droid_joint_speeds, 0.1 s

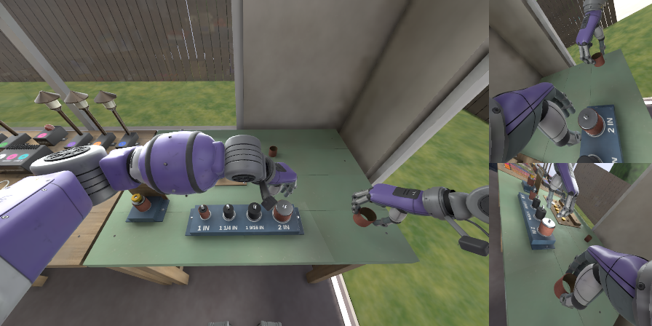R joints 77 100 -84 123 98 -28 -30, 345 -341 95, 1 0 -100, 75 66 0, 36, tips 15 22 124, 24 73 125, 7 73 125, -10 42 56. L joints 89 23 -84 117 48 -65 36, 393 -96 121, 0 -1 -100, -52 85 -1, 36, tips 15 -20 124, 23 -71 125, 6 -72 125, -10 -40 66. Torso joints 463. Base. Head 0 48. Camera 150 0 528, 67 0 -74, 0 -100 0

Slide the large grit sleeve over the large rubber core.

[0.04, -0.36, 0.31, 0.32, -0.39, -0.40, 0.36, 0.78, 0.000, 0.000, 0.000, 0.000, 0.000, 0.000, 0.000, 0.000, 0.000, -0.011, 0.026, -0.013, -0.05, 0.45, 0.11, -0.05, 0.17, 0.17, -0.18, 0.67, 0.000, 0.000, 0.000, -0.005, 0.023, 0.000, 0.000, 0.020, 0.000, 0.000, 0.000, 0.000, 0.000, 0.000, 0.000, 0.00, 0.00, 0.00]
